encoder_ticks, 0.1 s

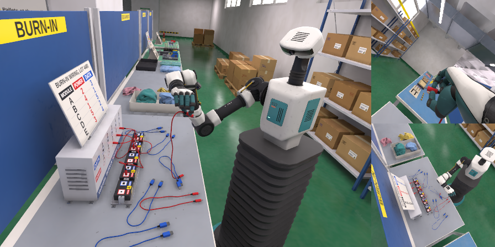R joints 48 15 112 84 -89 -22, 512 -68 1278, 24 63 -74, 17 72 67, 1, tips 19 35 106, 20 56 108, 7 45 62, -10 43 56, -22 42 51. Torso joints 402. Base. Camera 945 538 1619, -51 -73 -44, -84 54 8
2600,2220,3322,3004,1036,1798,1,19,35,106,20,56,108,7,45,62,-10,43,56,-22,42,51,402,0,0,2048

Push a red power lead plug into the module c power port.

2606,2140,3286,2950,1112,1667,0,20,48,99,21,44,100,7,45,62,-11,43,55,-22,42,51,402,0,0,2048
